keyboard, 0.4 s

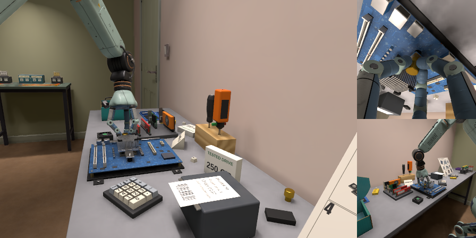R -174 242 710, 11 94 -32, 86 7 50, 10, tips 0 -16 146, 9 4 144, -3 13 143. Base. Camera 303, 1 25 97, 100 -4 0

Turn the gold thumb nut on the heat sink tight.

> r1 i3 e26 l9 x10 thumb 0 -2 2 index 0 1 1 middle -1 1 2
